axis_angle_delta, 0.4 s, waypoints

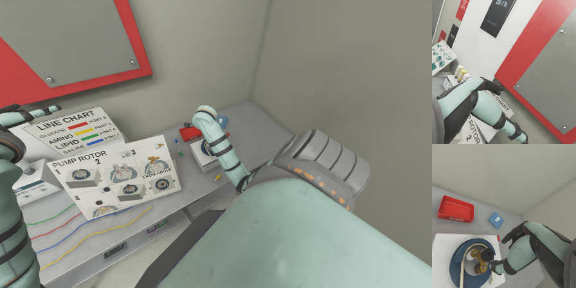R 399 -373 207, 0 0 -100, 49 -87 0, 27, tips 12 12 104, 13 67 106, 5 37 62. L 507 47 522, 62 -75 -21, -76 -65 8, 81, tips 13 10 103, 18 -89 104, 3 -89 105. Base. Head -45 52. Camera 46 -54 724, 44 -44 -79, -71 -71 0

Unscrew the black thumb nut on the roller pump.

right position: 0.1 -0.6 -5.0; gripper: 2.7; thumb: 0.0 -0.1 0.0; index: 0.0 0.0 0.0; middle: 0.0 0.0 0.0
left position: 0.0 0.0 0.0
head: 0.1 -0.1
